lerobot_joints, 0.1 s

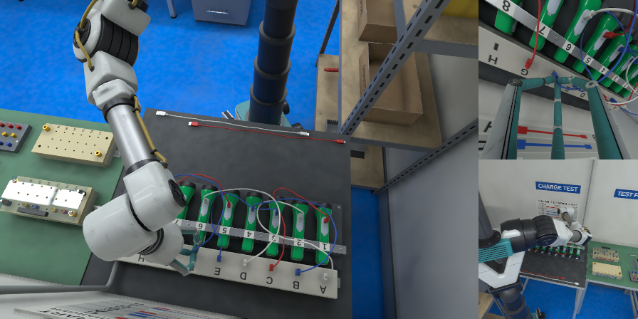R joints 26 51 -21 80 65 -86 -53, 557 -505 900, 12 20 -97, 52 82 23, 0, tips 0 -12 199, 4 1 200, -3 0 200. Torso joints 518. Base. Camera 668 -429 1594, -39 17 -91, 40 92 0
{"j1.pos": 26.4, "j2.pos": 51.2, "j3.pos": -21.1, "j4.pos": 79.7, "j5.pos": 64.9, "j6.pos": -85.7, "j7.pos": -52.8, "grip.pos": 0, "thumb_x.pos": 0.0, "thumb_y.pos": -12.3, "thumb_z.pos": 198.6, "index_x.pos": 3.5, "index_y.pos": 1.3, "index_z.pos": 199.7, "middle_x.pos": -3.1, "middle_y.pos": 0.4, "middle_z.pos": 199.7, "t1.pos": 517.9, "forward.pos": 0.0, "left.pos": 0.0, "turn_left.pos": 0.0}

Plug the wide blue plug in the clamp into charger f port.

{"j1.pos": 26.6, "j2.pos": 51.0, "j3.pos": -21.3, "j4.pos": 79.3, "j5.pos": 64.8, "j6.pos": -85.5, "j7.pos": -53.0, "grip.pos": 2, "thumb_x.pos": 0.0, "thumb_y.pos": -6.3, "thumb_z.pos": 196.8, "index_x.pos": -7.6, "index_y.pos": -4.8, "index_z.pos": 194.8, "middle_x.pos": 7.0, "middle_y.pos": -3.8, "middle_z.pos": 195.5, "t1.pos": 517.9, "forward.pos": 0.2, "left.pos": 0.0, "turn_left.pos": 0.0}
